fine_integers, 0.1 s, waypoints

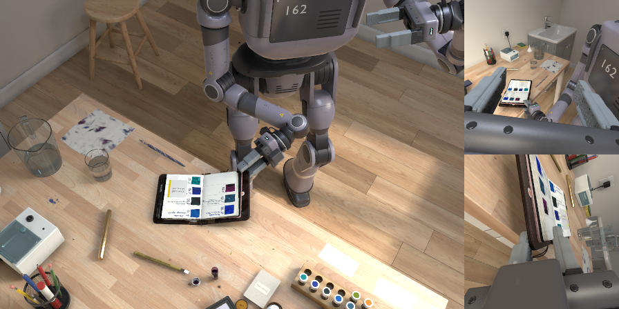R 390 -224 44, 39 -85 -35, -9 -41 91, 32. L 359 76 487, -17 -96 -22, -97 20 -15, 94. Camera 1149 -423 1137, -60 13 -79, 19 98 1
38960,-22432,4415,19490,1695,4550,3210,35919,7560,48669,11294,-15754,10854,9400

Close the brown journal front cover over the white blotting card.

38983,-22361,5408,19457,1687,4555,3213,35918,7565,48668,11293,-15755,10856,9400
